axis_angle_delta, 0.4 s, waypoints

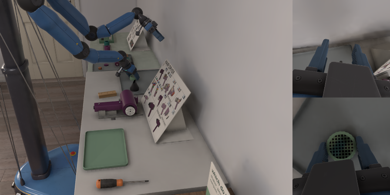R 573 198 25, 41 38 -83, 68 -73 0, 59. L 751 155 301, 64 -41 -65, -37 -91 21, 50. Base. Camera 369 -1476 802, 15 86 -49, 99 -17 1

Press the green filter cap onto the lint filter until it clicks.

right position: 0.0 0.0 0.2; gripper: 4.9
left position: 0.0 0.0 0.0
base: 0.0 0.0 0.0
